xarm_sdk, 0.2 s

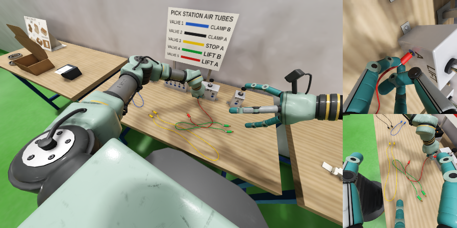R 436 -30 318, 9 81 -58, 83 -38 -40, 142, tips 0 -82 147, 71 41 147, -71 41 147. L 700 194 51, 51 -9 -86, 85 19 48, 15, tips 0 -28 100, 7 -3 146, -10 -3 147. Base. Head 33 52. Camera 89 40 607, 52 33 -79, 54 -84 0
right.set_servo_cartesian([435.8, -30.3, 317.6, -145.8, -45.1, 39.6])
right.set_gripper_position(850)
right.move_thumb(0.0, -81.8, 146.7)
right.move_index(70.7, 40.8, 146.7)
right.move_middle(-70.7, 40.8, 146.7)
left.set_servo_cartesian([699.8, 194.1, 51.5, 150.6, 10.1, 97.0])
left.set_gripper_position(89)
left.move_thumb(0.0, -28.0, 100.1)
left.move_index(7.0, -3.1, 145.6)
left.move_middle(-10.4, -2.7, 146.7)
base.move(0.0, 0.0, 0.0)
head.move(32.6, 51.8)

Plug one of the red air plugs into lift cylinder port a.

right.set_servo_cartesian([436.0, -30.2, 317.5, -145.9, -45.1, 39.6])
left.set_servo_cartesian([703.2, 194.7, 51.9, 150.5, 10.1, 97.0])
left.set_gripper_position(66)
left.move_thumb(0.0, -27.9, 100.4)
left.move_index(-9.8, 1.4, 135.6)
left.move_middle(1.9, 0.9, 140.8)
base.move(0.1, 0.0, 0.0)
